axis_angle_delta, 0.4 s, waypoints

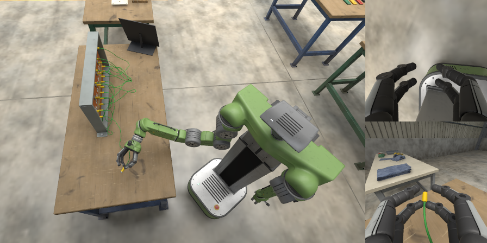R 608 -407 1016, 85 45 -27, 47 -88 0, 22, tips 18 -19 146, 18 19 146, -18 6 141, -18 -13 145. L -147 274 411, -27 11 -96, 96 1 -27, 40, tips 18 28 147, 18 -28 147, -18 -28 147, -18 28 147. Base. Camera 621 -3 2112, -36 -34 -87, -78 62 8

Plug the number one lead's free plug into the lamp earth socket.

right position: 3.0 -3.8 5.9; rotation: -0.04 0.06 -1.00 24.9; gripper: 2.2; thumb: 0.0 0.0 0.0; index: 0.0 0.0 0.0; middle: 0.0 -1.4 -0.8; ring: 0.0 1.1 -0.5
left position: 0.0 0.0 0.0; gripper: 4.0; thumb: 0.0 0.0 0.0; index: 0.0 0.0 0.0; middle: 0.0 0.0 0.0; ring: 0.0 0.0 0.0
base: 0.0 0.0 0.0
